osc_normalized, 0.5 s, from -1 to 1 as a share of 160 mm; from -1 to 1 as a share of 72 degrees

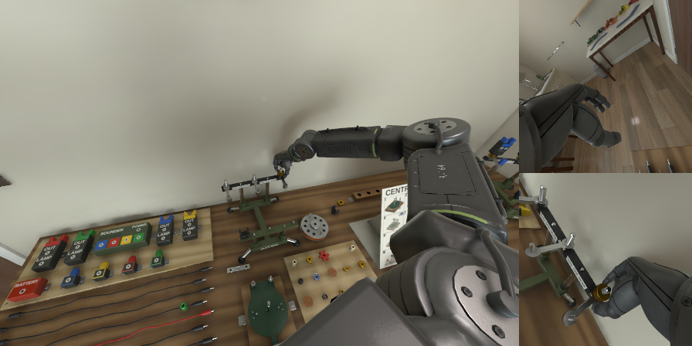R 565 -400 1021, -2 -1 -100, 99 13 -3, 20, tips 12 17 104, 13 62 106, 6 36 58, -8 34 52, -18 33 46. L 469 685 1109, -1 0 -100, 8 -100 0, 44, tips 12 -11 105, 20 -67 105, 6 -68 105, -8 -34 55, -18 -33 50. Base. Head -30 43. Camera 125 -42 1542, 63 -37 -68, -51 -86 0

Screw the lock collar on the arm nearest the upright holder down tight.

[0.001, -0.001, 0.007, 0.007, -0.003, 0.573, 0.50, 0.000, 0.000, 0.000, 0.000, 0.000, 0.000, 0.000, 0.003, 0.015, 0.000, 0.000, 0.014, -0.002, 0.000, 0.007, 0.001, 0.000, 0.000, 0.000, 0.000, 0.000, -0.10, 0.000, 0.000, 0.000, 0.000, 0.000, 0.000, 0.000, 0.000, 0.000, 0.000, 0.000, 0.000, 0.000, 0.000, 0.000, 0.000, 0.000, 0.000, 0.000, 0.000]
